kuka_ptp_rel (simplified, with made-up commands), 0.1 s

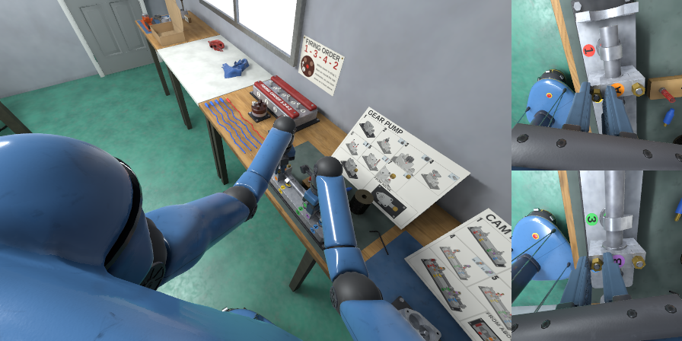R joints -31 34 69 0 -103 142, 550 71 120, 0 0 -100, 94 -35 0, 19. L joints 4 38 62 0 -100 -141, 649 258 120, 0 0 -100, 68 -73 0, 19. Torso joints 776. Base. Camera 96 39 846, 54 32 -78, 51 -86 0

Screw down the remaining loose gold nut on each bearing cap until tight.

R: PTP_REL {A1 0.00, A2 0.03, A3 0.01, A4 -0.04, A5 -0.04, A6 -11.89}
L: PTP_REL {A1 0.02, A2 0.03, A3 -0.03, A4 0.05, A5 0.02, A6 12.10}
L: GRIP(27.6)
